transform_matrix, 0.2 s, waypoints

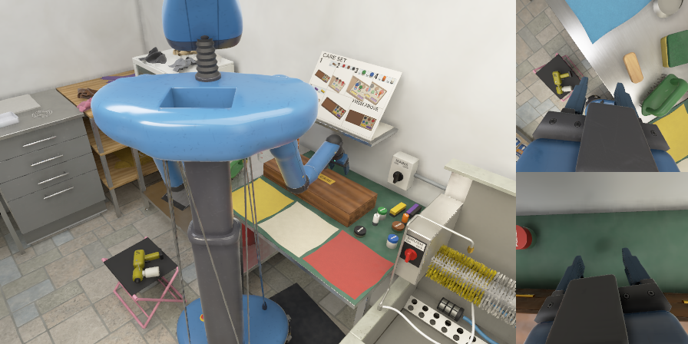R 531 -524 908, 36 -27 -89, -59 -81 0, 72. L 545 221 1007, 35 0 -94, -1 -100 0, 50. Base. Camera -1072 -182 1949, 83 4 -56, 5 -100 0
right matrix: 0.723 -0.588 0.362 0.531 -0.525 -0.809 -0.266 -0.524 0.449 0.002 -0.893 0.908; gripper: 0.072
left matrix: 0.938 -0.005 0.346 0.545 -0.004 -1.000 -0.004 0.221 0.346 0.002 -0.938 1.007; gripper: 0.050
base: 0.000 0.000 0.000

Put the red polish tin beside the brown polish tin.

right matrix: 0.731 -0.574 0.368 0.570 -0.512 -0.819 -0.260 -0.494 0.451 0.002 -0.893 0.909
left matrix: 0.938 -0.005 0.346 0.545 -0.004 -1.000 -0.004 0.221 0.346 0.003 -0.938 1.007
